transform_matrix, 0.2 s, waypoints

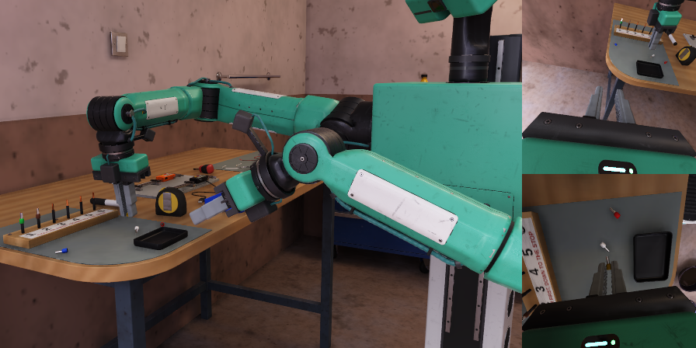R 451 -571 899, -15 -2 -99, -27 96 3, 8. L 557 -250 968, 15 -85 -50, -99 -17 0, 22. Camera 1104 266 1179, -79 -59 -19, -60 80 0
right matrix: -0.952 -0.267 -0.149 0.451 -0.267 0.964 -0.015 -0.571 0.148 0.025 -0.989 0.899; gripper: 0.008
left matrix: 0.085 -0.985 0.150 0.557 -0.494 -0.172 -0.852 -0.250 0.865 -0.002 -0.501 0.968; gripper: 0.022

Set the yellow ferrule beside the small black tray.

right matrix: -0.783 -0.615 -0.097 0.469 -0.610 0.789 -0.075 -0.538 0.123 0.000 -0.992 0.900; gripper: 0.006
